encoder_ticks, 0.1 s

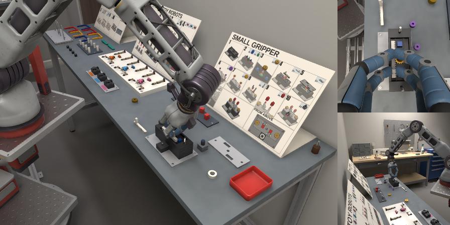R joints -9 43 96 22 68 -62, 751 162 86, -43 29 -86, 54 84 1, 0, tips 18 -3 146, 18 6 146, -18 8 146, -18 -9 146. Torso joints 439. Camera 1030 -471 619, -34 75 -56, 91 41 0
1950,2532,3135,2301,2817,1339,0,18,-3,146,18,6,146,-18,8,146,-18,-9,146,439

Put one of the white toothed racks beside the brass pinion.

1950,2534,3137,2302,2813,1337,0,18,17,133,18,-22,127,-18,-22,127,-18,22,127,439
